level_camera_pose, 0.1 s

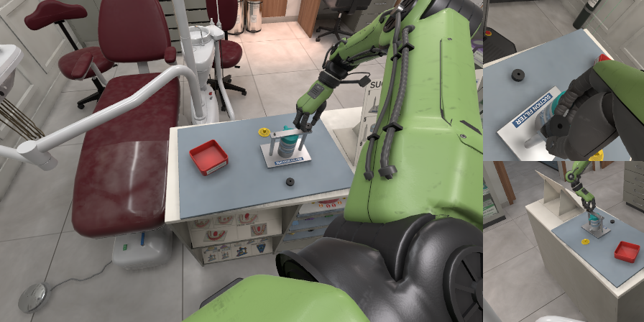R 221 502 513, 8 100 3, -85 8 -52, 25, tips 17 26 124, 23 67 125, 6 66 125, -10 43 56. Base. Camera 656, 0 81 59, 100 0 0
R555625378508600503415508448025t500500500i500500500m500500500r500500500 B500500500

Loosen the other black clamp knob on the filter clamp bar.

R555625378510599497404509473033t499496500i500505500m500505500r500499505
